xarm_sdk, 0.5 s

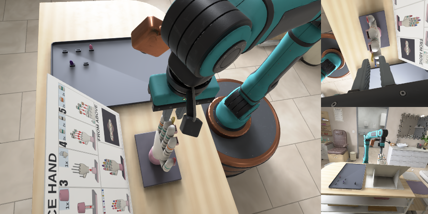R 596 209 289, 0 0 -100, 100 -3 0, 18. Camera 723 382 692, -23 -42 -88, -96 26 12
arm.set_servo_cartesian([595.9, 208.9, 288.9, -179.8, -0.2, 88.2])
arm.set_gripper_position(141)

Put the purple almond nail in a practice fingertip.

arm.set_servo_cartesian([616.5, 111.1, 283.0, -180.0, 0.0, 103.1])
